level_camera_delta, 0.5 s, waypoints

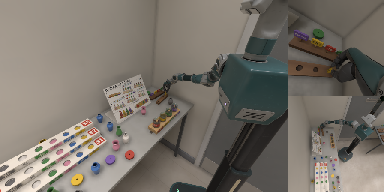R 253 708 1256, -1 100 -1, -55 0 83, 6, tips 15 36 124, 24 56 126, 6 58 125, -10 40 63, -21 40 57. Base. Camera 780, 2 53 85, 100 -3 0

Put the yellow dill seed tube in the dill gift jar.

R495452468500491500494t501509497i499495498m500495498r500500495l500501497 B500500500
